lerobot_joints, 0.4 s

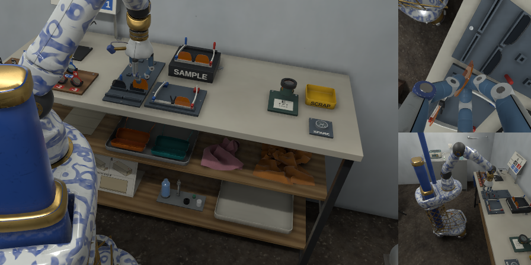R joints 75 32 44 108 -28 53 7, 387 -278 101, -3 1 -100, 92 -40 -3, 0, tips 0 -7 147, 5 5 147, -6 5 146. Torso joints 520. Base. Camera -744 -221 798, 75 -19 -63, -18 -98 7
{"j1.pos": 74.8, "j2.pos": 32.3, "j3.pos": 44.3, "j4.pos": 108.1, "j5.pos": -28.2, "j6.pos": 52.9, "j7.pos": 6.7, "grip.pos": 0, "thumb_x.pos": 0.0, "thumb_y.pos": -7.4, "thumb_z.pos": 146.7, "index_x.pos": 4.7, "index_y.pos": 4.8, "index_z.pos": 146.8, "middle_x.pos": -5.9, "middle_y.pos": 4.8, "middle_z.pos": 145.9, "t1.pos": 519.7, "forward.pos": 0.0, "left.pos": 0.0, "turn_left.pos": 0.0}

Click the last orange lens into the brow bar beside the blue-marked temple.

{"j1.pos": 78.8, "j2.pos": 37.7, "j3.pos": 41.1, "j4.pos": 100.7, "j5.pos": -30.5, "j6.pos": 55.8, "j7.pos": -1.3, "grip.pos": 17, "thumb_x.pos": 0.0, "thumb_y.pos": 14.7, "thumb_z.pos": 132.5, "index_x.pos": -20.7, "index_y.pos": -12.2, "index_z.pos": 124.9, "middle_x.pos": 18.6, "middle_y.pos": -11.0, "middle_z.pos": 125.8, "t1.pos": 519.1, "forward.pos": 0.0, "left.pos": 0.0, "turn_left.pos": 0.0}
